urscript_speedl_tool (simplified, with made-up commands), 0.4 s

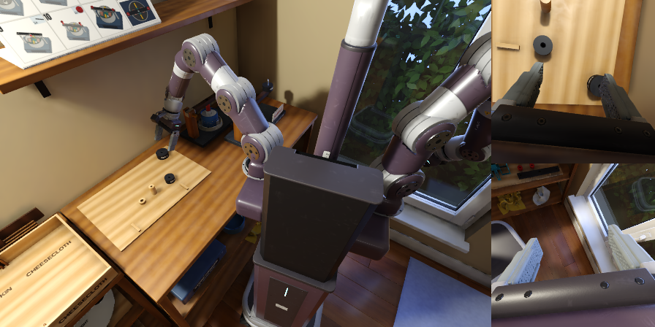R 567 597 628, -15 73 67, 72 -38 58, 94. L -359 680 802, -36 90 -25, -75 -12 65, 80. Base. Camera 848, -1 71 70, 100 2 0

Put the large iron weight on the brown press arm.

right: speedl(in_tool([0.001, 0.000, 0.000, 0.00, 0.00, 0.00]), a=5)
right: rq_move(0)
left: speedl(in_tool([0.022, 0.125, 0.098, -0.40, 0.39, 1.04]), a=5)
left: rq_move(37)
set_base([0.000, 0.000, 0.000])
